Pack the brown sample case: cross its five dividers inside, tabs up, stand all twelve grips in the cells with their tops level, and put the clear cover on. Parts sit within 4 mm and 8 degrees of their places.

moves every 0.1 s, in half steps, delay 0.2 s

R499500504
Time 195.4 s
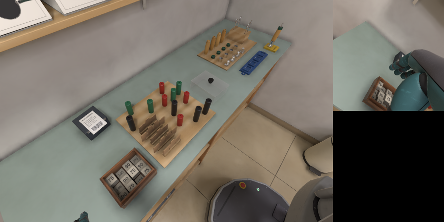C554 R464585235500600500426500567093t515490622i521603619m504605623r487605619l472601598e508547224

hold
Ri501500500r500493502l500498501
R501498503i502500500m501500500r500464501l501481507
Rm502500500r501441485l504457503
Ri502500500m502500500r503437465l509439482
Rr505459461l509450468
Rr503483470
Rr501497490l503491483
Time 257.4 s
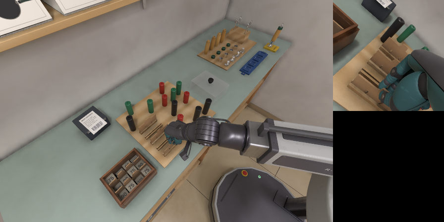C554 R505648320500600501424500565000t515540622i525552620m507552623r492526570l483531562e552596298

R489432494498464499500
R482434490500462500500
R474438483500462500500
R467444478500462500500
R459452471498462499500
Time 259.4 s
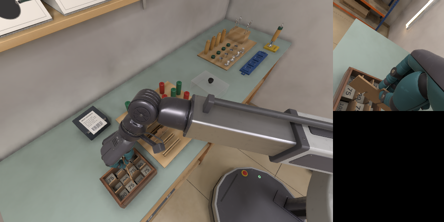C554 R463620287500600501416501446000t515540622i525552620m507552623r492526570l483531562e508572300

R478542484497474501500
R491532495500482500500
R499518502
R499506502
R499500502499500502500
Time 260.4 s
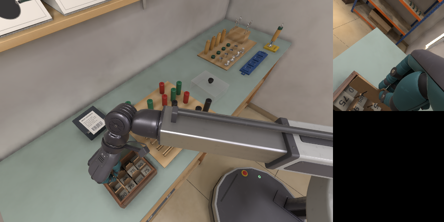C554 R454631281500600501434500425000t515540622i525552620m507552623r492526570l483531562e494581299

R496520499507506498500
R498526499
R500528500
R501528503
R501528503
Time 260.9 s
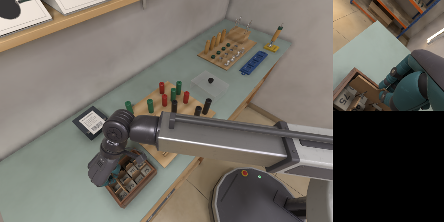C554 R453635280502600506432506427000t515540622i525552620m507552623r492526570l483531562e493584296

R501528503
R499530502
R499534502
R499536502
R501534503
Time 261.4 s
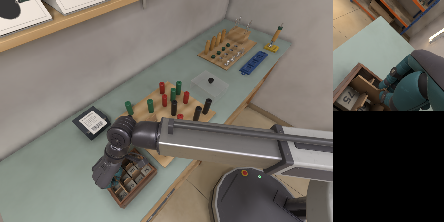C554 R453642280502600506432506427000t515540622i525552620m507552623r492526570l483531562e493590296

R501530503
R501518503
hold
hold
R499502502t504525488i497491497m498487493
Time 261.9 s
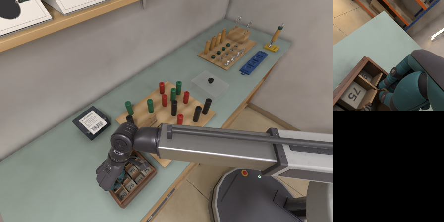C554 R453650280502600506432506427000t515540622i525552620m507552623r492526570l483531562e493597296

R499500502501502498500t501509497i499497499m499495498r500500499l500500501
Rt500499500i500501500m500501500r500500501l501500500
Rr500500499l501500500
Rt500500499i500501500m500501499r500500499l501500500
Rt500500499i500501500r500500499l499500500
Rt500498500i500503501m500503500l500500501
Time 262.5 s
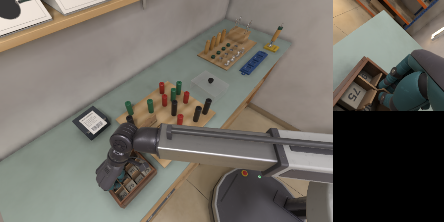C554 R453650280503600507431507428001t515537622i525553621m507554623r492526570l484531562e493597295

Rt500494500i499508502m500508500r500501502l500500502
Rt500492500i499509502m500509500
Rt500495500m500506500r499503505l500500502
Rt500499500i500502501l500500503
R501496503i500501500
R501478503t500499500i500503500m499503500r500503503l499502506
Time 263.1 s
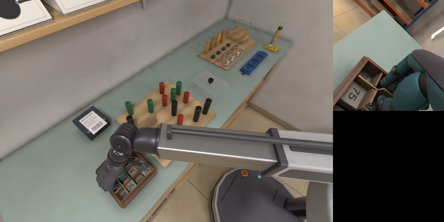C554 R453650280503600507431507428017t515530622i524563623m507562623r492528574l483530564e493597295

R501458503499504502500t500499500r500501501l500501503
R506446508497516501500i500502500r500501501
R511446518497530501500r500501501l500501502
R519450532497536501500
R526460541500536500500
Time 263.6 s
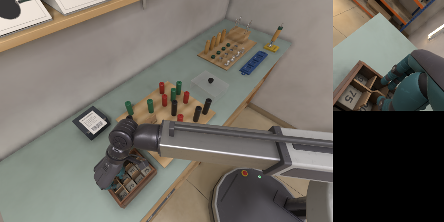C554 R454643280502600506428506431020t515530622i524565623m506565623r491531577l483531568e495591295

R533470547500536500500
R533478551499538502500l500500501
R535486554497538501500
R535488554499536502500
R535492554500536500500
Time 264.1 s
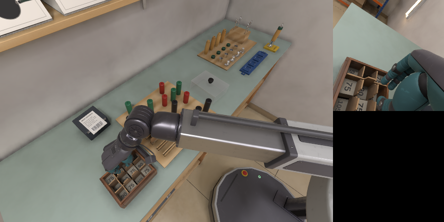C554 R461633292503600503408504462020t515530622i524565623m506565623r491532579l482532570e510583300

R535494554500536500500
R535496554499536502500
R536498555499536502500
R536500555499536502500
R535500554502538501500
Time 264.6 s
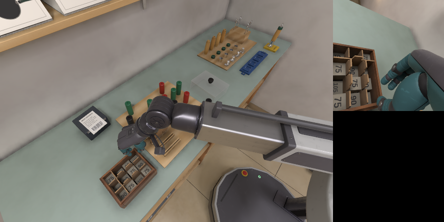C554 R471631305503600501400503494020t515530622i524565623m506565623r491532579l482532570e522582305

R535502554502538501500
R535504554500536500500
R536508555499536502500
R535508554501536503500
R535512554502536501500
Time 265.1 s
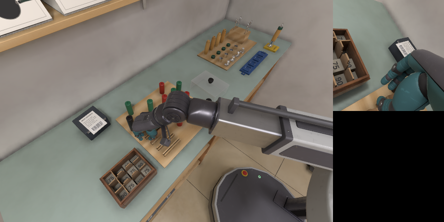C554 R479632317502600500403502524020t515530622i524565623m506565623r491532579l482532570e530583307

R533518551502538501500
R531528546500536500500
R524536540500534500500
R514534526502526501500
R506530513502518501500
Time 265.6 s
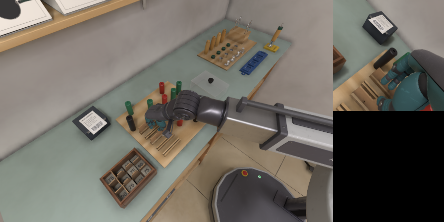C554 R488637331500600499418501557020t515530622i524565623m506565623r491532579l482532570e537588311

R503518503
hold
hold
hold
R499510502t500505500i500497500m500496500
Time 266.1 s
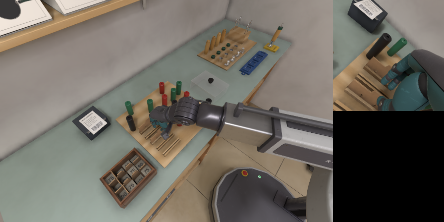C554 R490642333500600500424500565020t515530622i524565623m506565623r491532579l482532570e537592310

R499522502500502500500t500506500i500495500m500494500
R499528502t500506500
R501528503t500505499i500496499m500494499
R501524503t500505500i500495499m500494500
R501518503i500497499
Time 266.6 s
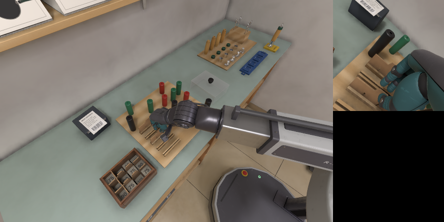C554 R490647333500600500425500566008t515536622i524560622m506559623r491532579l482532570e537596310

R499510502t500504500i499500500m500495500
Rt500505500i500499500m500498500
Rt500500499i500502500m500500499
hold
Rt500499499i500498499
